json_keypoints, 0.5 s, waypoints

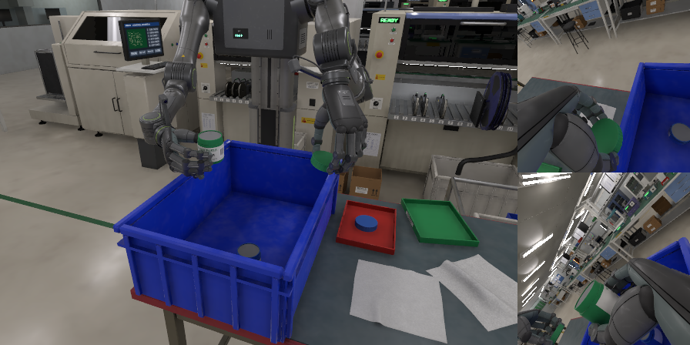R 819 161 1078, -13 99 -6, 99 13 -5, 54, tips 18 25 148, 24 97 149, 4 97 149, -15 92 145, -33 104 131. L 773 428 1082, -5 -23 -97, -69 -69 20, 57, tips 18 -24 147, 25 -97 149, 5 -99 149, -15 -91 145, -33 -94 130. Camera 1494 543 1402, -83 -32 -45, -36 93 0
{"right": {"points": [834.1, 42.1, 1085.3, 781.8, 156.1, 1079.8, 855.2, 165.5, 1076.4], "thumb": [18.4, 25.4, 147.6], "index": [24.2, 97.3, 149.1], "middle": [4.2, 97.3, 148.6], "ring": [-14.6, 92.2, 144.9], "little": [-32.8, 103.6, 130.8]}, "left": {"points": [778.5, 456.1, 1198.4, 746.3, 401.9, 1089.4, 799.3, 455.0, 1074.2], "thumb": [17.7, -23.6, 147.5], "index": [25.0, -97.1, 149.1], "middle": [4.8, -98.7, 149.1], "ring": [-14.7, -91.4, 145.0], "little": [-32.9, -93.8, 130.3]}}

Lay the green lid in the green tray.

{"right": {"points": [833.5, 41.8, 1086.7, 788.5, 156.8, 1080.9, 847.4, 164.4, 1078.2], "thumb": [23.2, 61.7, 136.5], "index": [24.2, 73.7, 145.0], "middle": [4.9, 81.8, 145.0], "ring": [-14.6, 92.1, 144.9], "little": [-33.2, 105.3, 130.2]}, "left": {"points": [655.3, 585.5, 1084.3, 608.8, 539.9, 978.9, 664.0, 562.9, 962.7], "thumb": [20.0, -61.5, 135.6], "index": [24.0, -72.6, 145.0], "middle": [5.6, -83.4, 146.1], "ring": [-14.7, -92.0, 145.0], "little": [-32.9, -93.6, 130.3]}}
